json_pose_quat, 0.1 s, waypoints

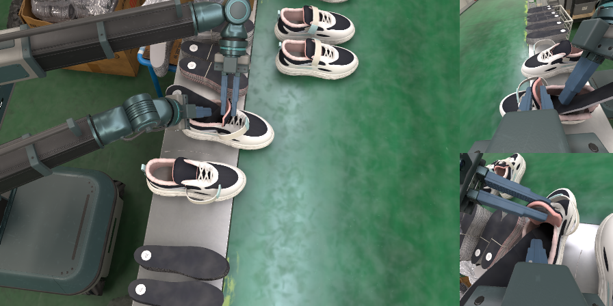R 667 245 89, 47 44 -76, 18 -90 -40, 0. L 726 240 122, 2 -78 -62, -100 1 -5, 14. Camera 789 -225 1087, -4 34 -94, 99 12 0
{"right": {"position": [0.667, 0.245, 0.089], "rotation": [0.223, -0.939, -0.034, -0.260], "gripper": 0.000}, "left": {"position": [0.726, 0.240, 0.122], "rotation": [0.292, 0.626, -0.649, 0.320], "gripper": 0.014}}

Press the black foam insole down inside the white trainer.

{"right": {"position": [0.669, 0.247, 0.081], "rotation": [0.179, -0.948, -0.022, -0.263], "gripper": 0.001}, "left": {"rotation": [0.296, 0.626, -0.646, 0.321], "gripper": 0.010}}
